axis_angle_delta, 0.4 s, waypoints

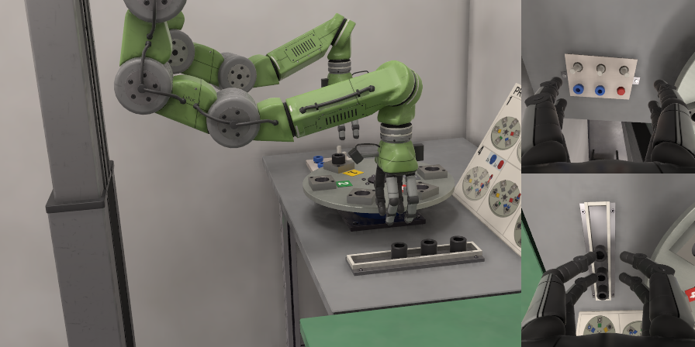R 501 -213 101, -1 1 -100, -1 100 1, 33, tips 19 -24 147, 18 25 147, -18 25 147, -18 -24 146. L 518 340 129, 0 0 -100, 6 -100 0, 126, tips 18 74 147, 18 -74 147, -18 -74 147, -18 74 147. Base. Camera 111 -1532 645, 9 94 -31, 99 -12 -6

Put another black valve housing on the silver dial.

right position: 0.3 -1.9 -4.2; rotation: -0.89 -0.45 -0.07 0.5; gripper: 3.3; thumb: 0.0 0.0 0.0; index: 0.0 0.1 0.0; middle: 0.0 0.0 0.0; ring: 0.0 -0.1 0.0
left position: 0.0 0.0 0.0
base: 0.0 0.0 0.0
